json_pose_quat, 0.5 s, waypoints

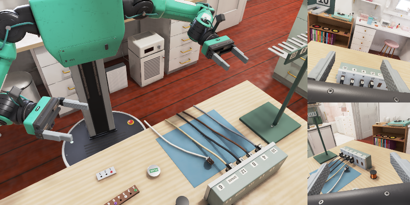R 528 -132 325, 55 83 -7, 83 -55 4, 110. L 508 429 342, 98 12 -15, 13 -99 6, 82. Camera 1032 -127 840, -65 30 -70, 42 91 0
{"right": {"position": [0.528, -0.132, 0.325], "rotation": [0.309, -0.637, -0.359, -0.609], "gripper": 0.110}, "left": {"position": [0.508, 0.429, 0.342], "rotation": [0.019, -0.754, -0.070, -0.653], "gripper": 0.082}}

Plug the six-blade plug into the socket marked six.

{"right": {"position": [0.527, -0.133, 0.325], "rotation": [0.309, -0.637, -0.358, -0.608]}, "left": {"position": [0.551, 0.358, 0.233], "rotation": [0.094, -0.800, -0.018, -0.593], "gripper": 0.065}}
